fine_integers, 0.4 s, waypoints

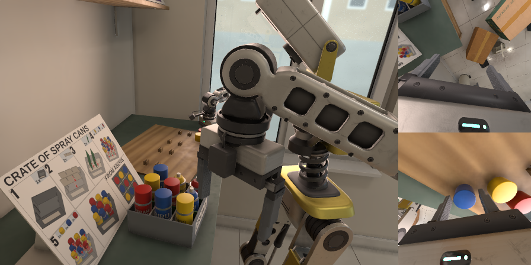R 257 -445 35, 0 0 -100, 36 -93 0, 63. L 386 395 308, 0 0 -100, -57 82 0, 110. Base. Camera 496 709 566, -15 -91 -38, -99 14 6
25694,-44474,3494,30878,5771,-59,6294,38580,39457,30843,-9303,29994,0,11000,0,0,0

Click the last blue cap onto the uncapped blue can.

25648,-44490,2681,30877,5757,-23,6293,38589,39441,30831,-9303,29994,-1,11000,-1,-1,-2
